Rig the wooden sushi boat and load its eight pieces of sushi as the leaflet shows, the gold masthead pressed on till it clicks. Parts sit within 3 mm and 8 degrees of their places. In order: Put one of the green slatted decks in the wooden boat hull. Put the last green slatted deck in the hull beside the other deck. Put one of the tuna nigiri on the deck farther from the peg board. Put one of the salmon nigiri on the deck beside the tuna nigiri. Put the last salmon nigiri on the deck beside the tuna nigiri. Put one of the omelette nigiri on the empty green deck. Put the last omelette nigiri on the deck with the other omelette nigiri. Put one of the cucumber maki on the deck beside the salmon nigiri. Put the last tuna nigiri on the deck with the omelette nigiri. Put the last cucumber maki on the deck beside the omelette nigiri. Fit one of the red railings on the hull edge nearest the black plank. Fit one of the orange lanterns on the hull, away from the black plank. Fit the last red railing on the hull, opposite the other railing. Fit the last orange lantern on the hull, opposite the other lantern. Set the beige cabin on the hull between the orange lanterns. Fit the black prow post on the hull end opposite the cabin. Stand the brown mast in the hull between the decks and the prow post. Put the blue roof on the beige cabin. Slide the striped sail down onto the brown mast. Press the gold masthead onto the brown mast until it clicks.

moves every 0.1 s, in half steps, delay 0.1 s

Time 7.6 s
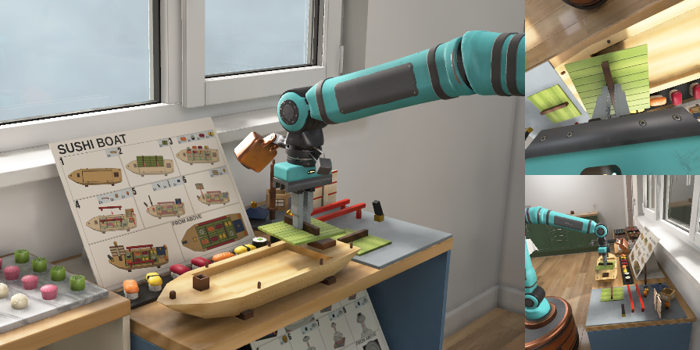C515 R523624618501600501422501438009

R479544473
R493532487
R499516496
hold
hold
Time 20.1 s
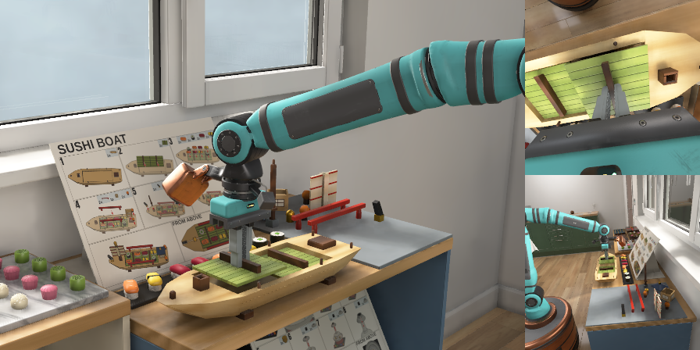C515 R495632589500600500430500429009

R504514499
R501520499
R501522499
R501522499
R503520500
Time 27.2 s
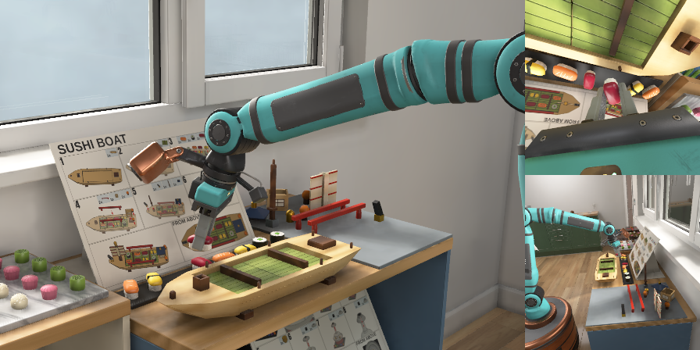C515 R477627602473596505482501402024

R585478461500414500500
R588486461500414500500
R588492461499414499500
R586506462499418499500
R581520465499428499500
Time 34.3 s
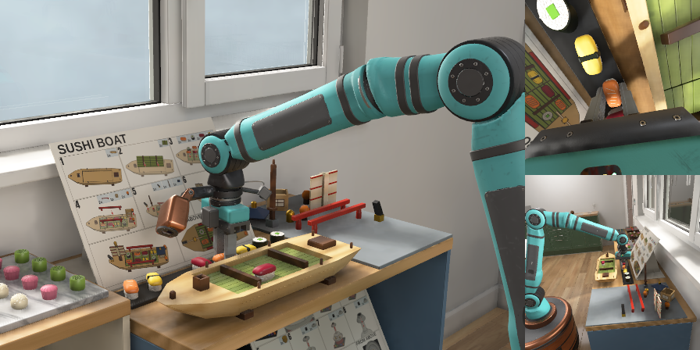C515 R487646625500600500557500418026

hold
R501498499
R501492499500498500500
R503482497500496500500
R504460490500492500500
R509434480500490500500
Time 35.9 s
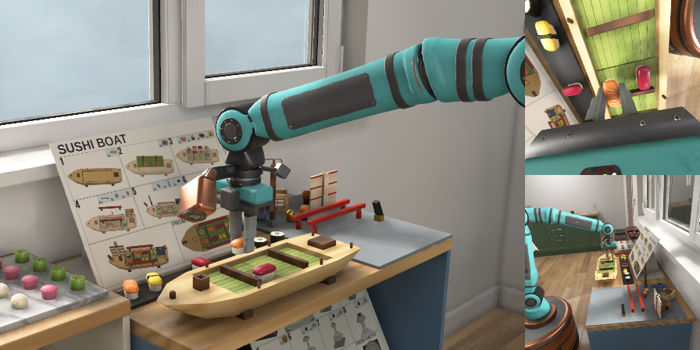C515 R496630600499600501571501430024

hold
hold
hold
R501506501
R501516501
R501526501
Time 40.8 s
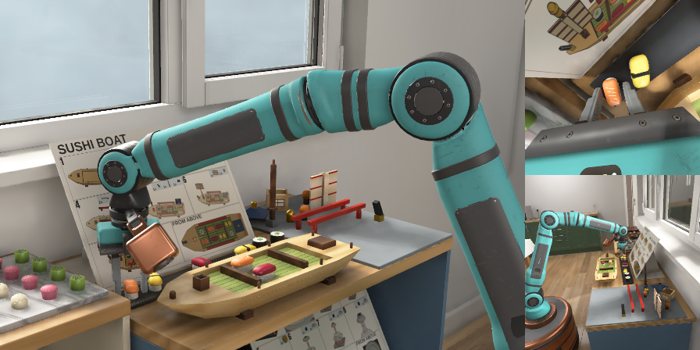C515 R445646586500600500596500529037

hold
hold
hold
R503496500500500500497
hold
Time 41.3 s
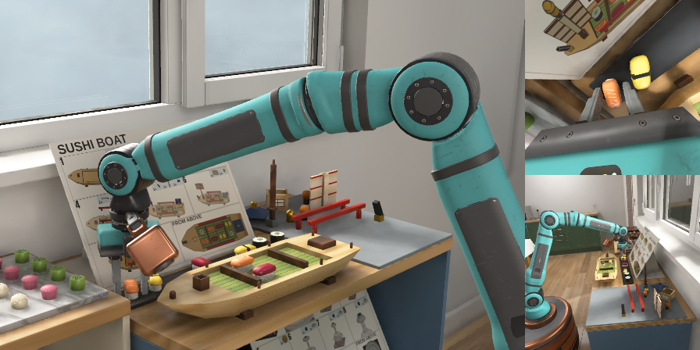C515 R445646586500600500596500529036

R503496500500500500497
hold
R501496499499500501497
hold
R501496499500500500497
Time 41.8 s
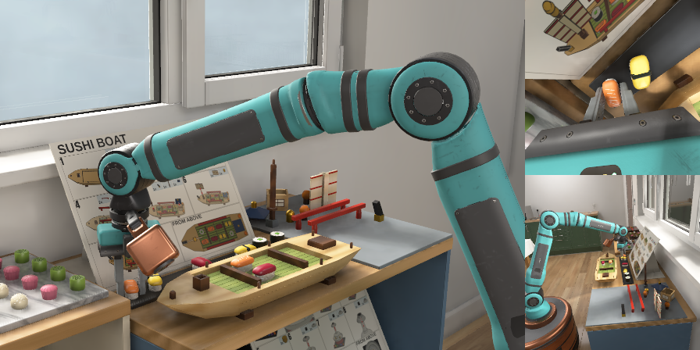C515 R445646586500600500596500529028

R503498500
R503498500500500500497
hold
R501490499
R500478500500502500500
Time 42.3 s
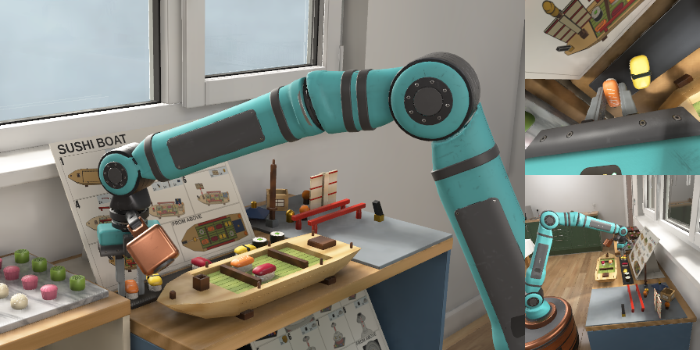C515 R446646586500600500596500529024

R510454496500508500500
R528430492500520500500
R557416489500532500500
R584416488500546500500
R606428488500556500500
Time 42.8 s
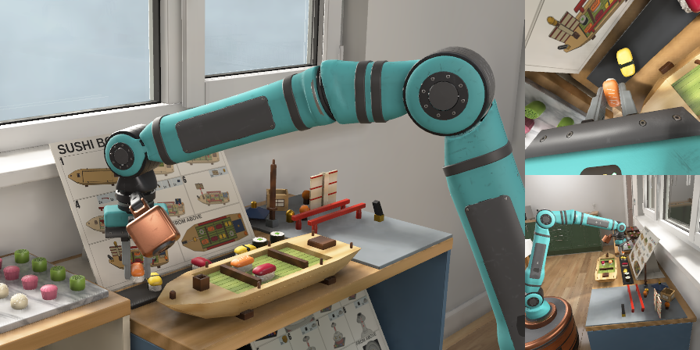C515 R450636585500600500598500518024

R620444488500566500500
R626460488500574500500
R626474488500580500500
R623486485500582500500
R616494481500582500500
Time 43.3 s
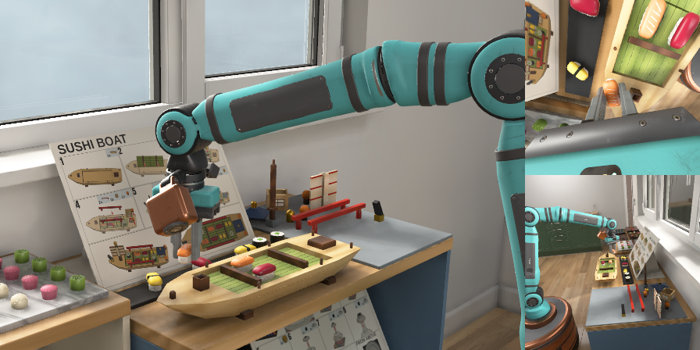C515 R474627583500600500595500470024

R608500475500574500500
R595508471500562500500
R574518472500542500500
R548526480500524500500
R524528490
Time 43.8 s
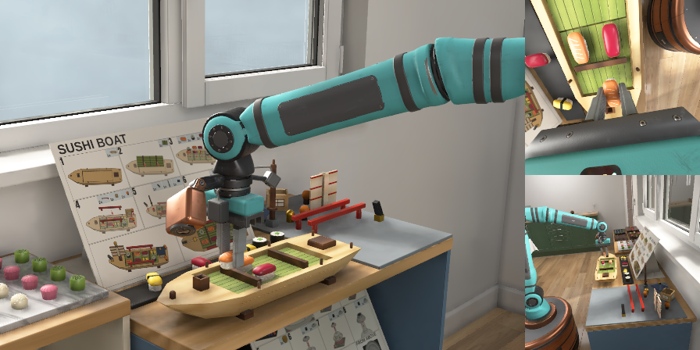C515 R492628578500600500574500432024

hold
hold
hold
hold
R501506499
R501516499
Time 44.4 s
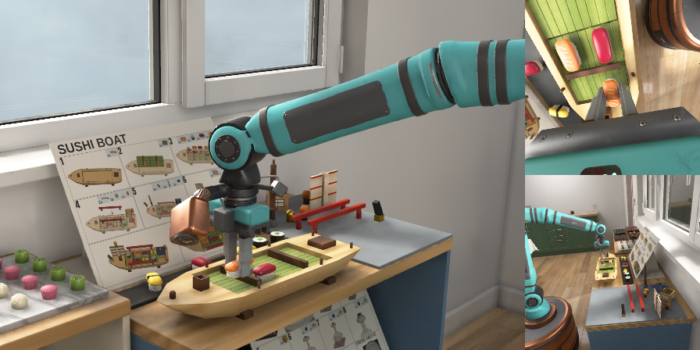C515 R494632578500600500572500430024

R501526499
R503530500500502500500
R503528500
R503522500
hold
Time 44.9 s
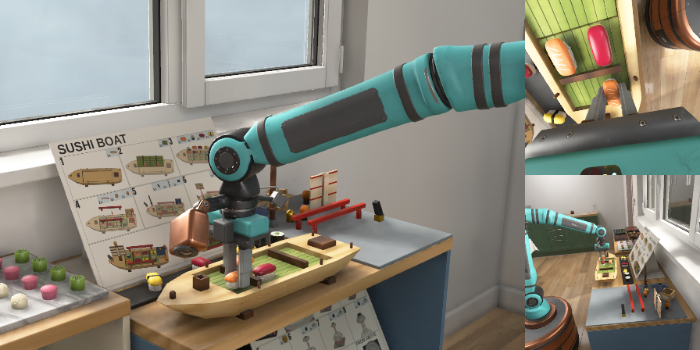C515 R494637577500600500571500430024

hold
hold
R503500500500500500516
hold
hold
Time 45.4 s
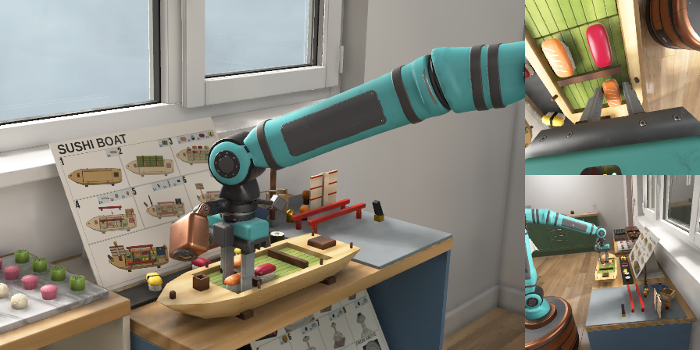C515 R494638578500600500571500430040

hold
R501494499
R501484499
R501468499
R497452503500496500500
R487442507500490500500
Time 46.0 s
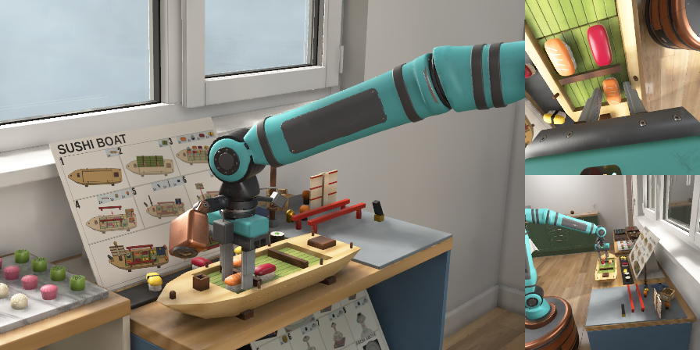C515 R494636577500600500571500430040

R465452518500474500500
R443466528500456500500
R425486535500438500500
R415498539500426500500
R412508542500420500500
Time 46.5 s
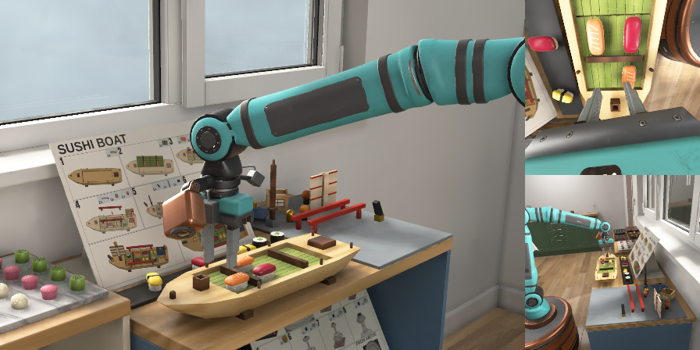C515 R484629582500600500587500450040

R412512542500418500500
R412516542500416500500
R412518542499418501500
R412522542500420503500
R415526539501428501500
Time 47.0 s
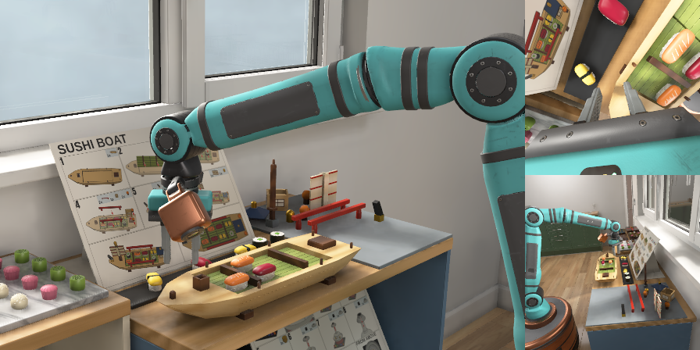C515 R466632590500600500600500505040

R432530531501446501500
R453530521500468500500
R476520513
hold
R499502501501498501500
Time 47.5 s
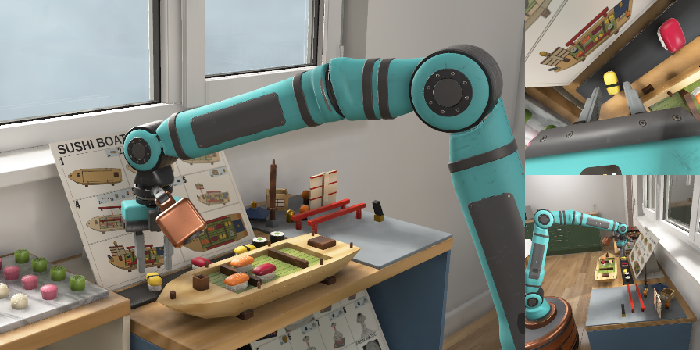C515 R455638595500600500594500534040

hold
hold
hold
R501506501
R503516503500502500500
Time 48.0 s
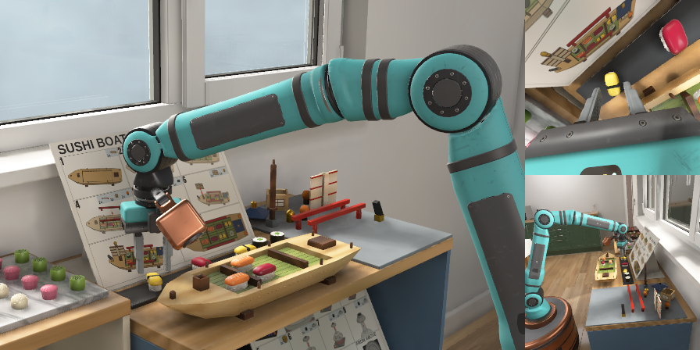C515 R455638595500600500594500534040

R503528503
R504536501
R503534500
R503528500
hold
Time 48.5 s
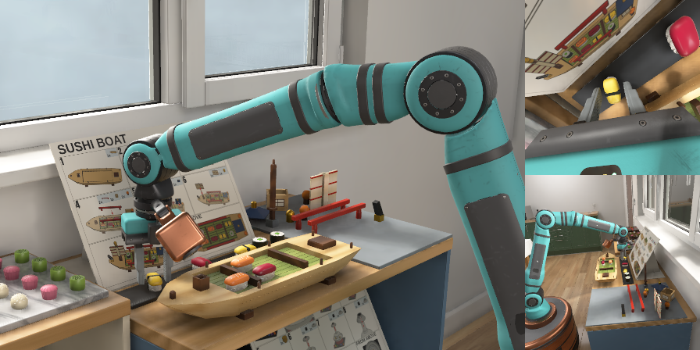C515 R455644596500600500594500534040

R503506500
hold
hold
hold
R501498499500500500497
R501496499500500500496
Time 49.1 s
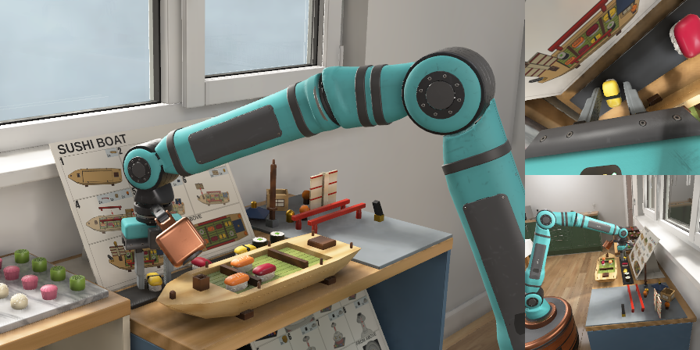C515 R455646596500600500594500534040

hold
R503496500500500500497
hold
R503498500500500500497
hold
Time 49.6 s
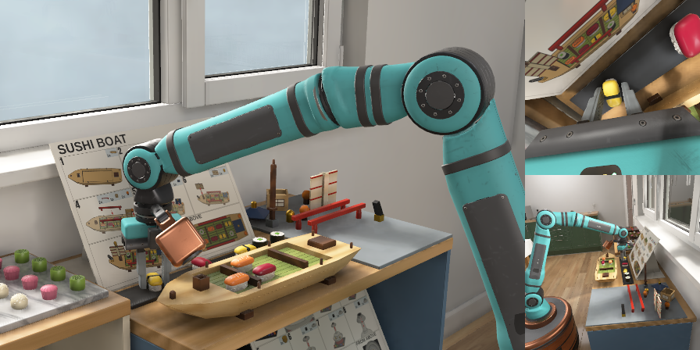C515 R455646596500600500594500534030

R501498499500500500497
hold
R503496500500500500497
R503496500
hold
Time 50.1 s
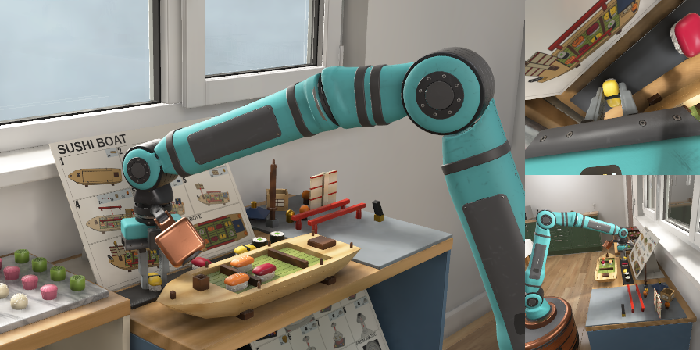C515 R455646596500600500594500534025

R504488499
R508476500
R525454503500510500500
R548432509500526500500
R575416513500544503500
R596412515500560503500
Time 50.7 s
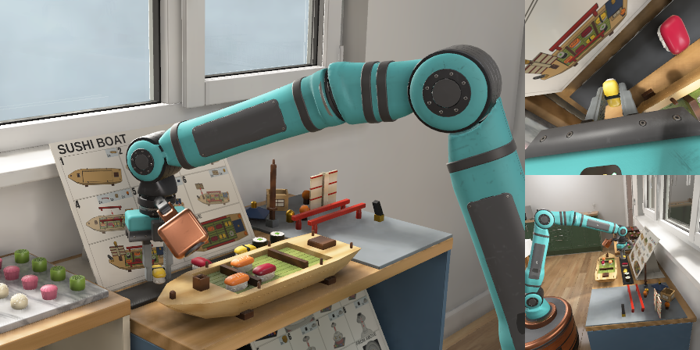C515 R458641596500600500596499529024

R612420516500570500500
R624434515500574500500
R631452513500574500500
R639468512500576500500
R641484509500574500500
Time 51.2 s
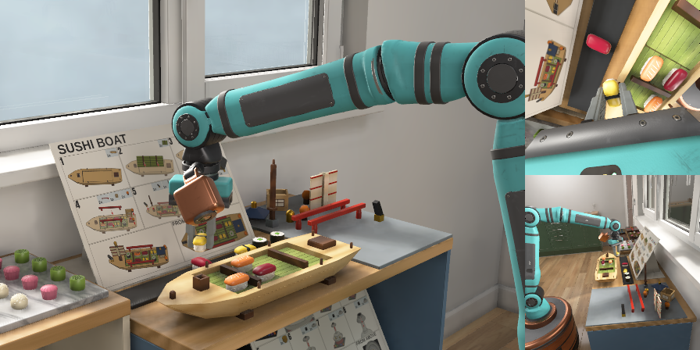C515 R479626599500600500599500484024

R643496508500570500500
R641508504500564500500
R636518498500556500500
R613528495499544499500
R578534496499530499500
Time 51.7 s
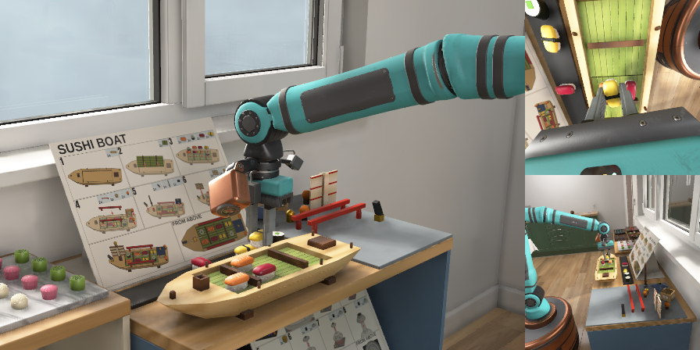C515 R507626601499600500580501440024

R544532499
R521522499
R510508499501502499500
hold
hold
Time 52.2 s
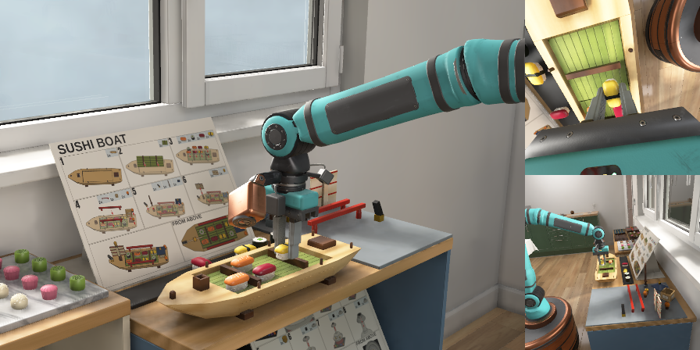C515 R517632601500600500572500430024

hold
R501506499
R501516499
R501526499
R503528500
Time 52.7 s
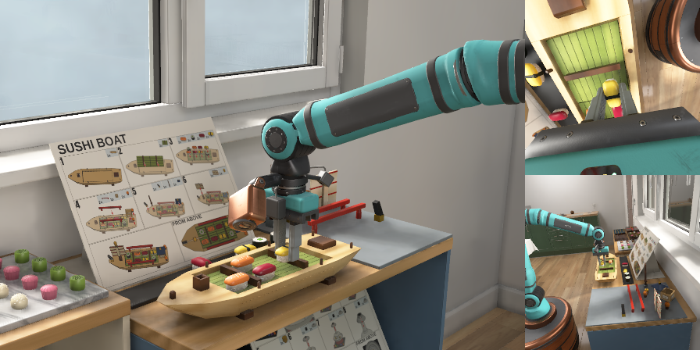C515 R517633601500600500572500430024

R503526500
R503520500
R501512499
R501506499
hold
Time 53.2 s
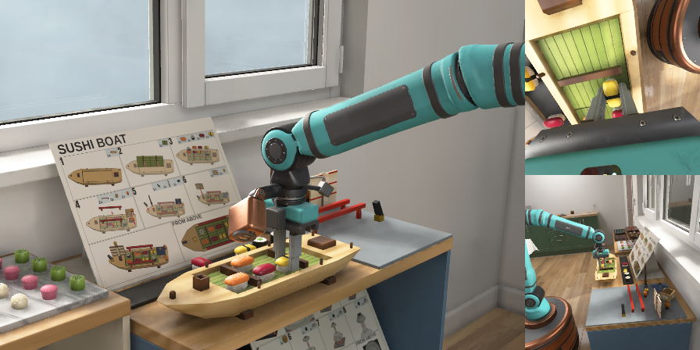C515 R517638601500600500572500430024

hold
hold
R500498500500502500511
hold
hold
hold
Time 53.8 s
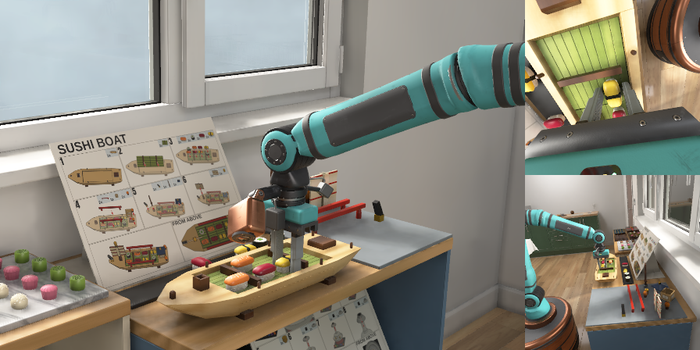C515 R517638601500600500571500430035

R501494499
R501482499
R503468500
R500454506
R494446514
R481452538500504500500
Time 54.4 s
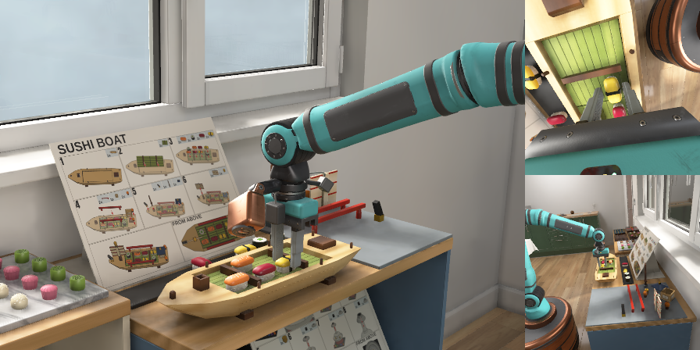C515 R517634601500600500571500430035

R467462563500506500500
R454482587500510500500
R444496606500514500500
R440508616501516501500
R440518618501516501500
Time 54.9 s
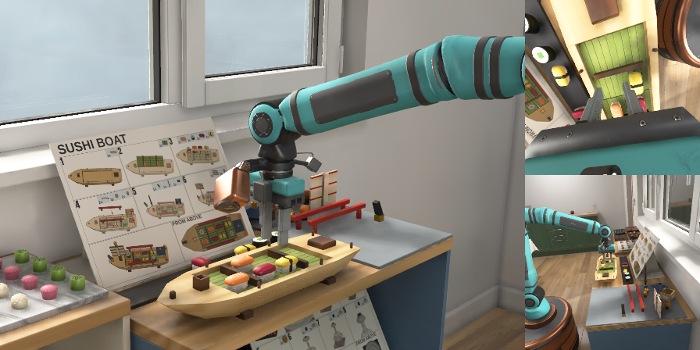C515 R510628614500600500567500426035

R444528611501514501500
R450538600500512500500
R463542573
R476540547
R490526521501502501500
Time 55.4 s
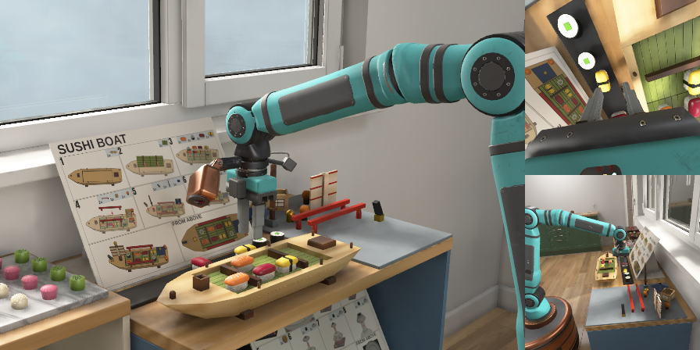C515 R499634635500600499560499420035

hold
hold
hold
hold
R501508501500500500506
